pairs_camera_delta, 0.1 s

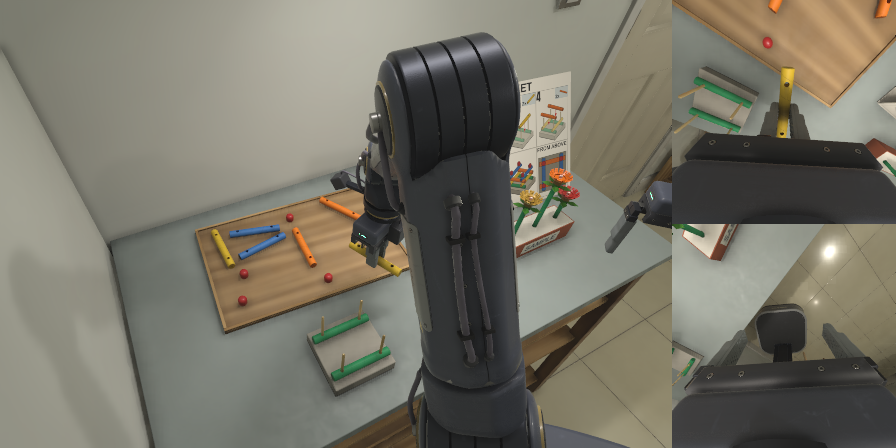R 505 46 684, -4 69 72, 96 23 -17, 110. L 74 60 802, -3 69 73, 62 -56 55, 15. Base. Camera 1557, 4 -69 -72

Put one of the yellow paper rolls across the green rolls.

R: position x=+0 y=+0 z=+0 rotation rx=+0.1 ry=+0.0 rz=+0.0 | L: position x=-5 y=+32 z=-45 rotation rx=-0.6 ry=+5.9 rz=+6.8 grip=-4 | base forward=+0 left=+0 turn_left=+0.0
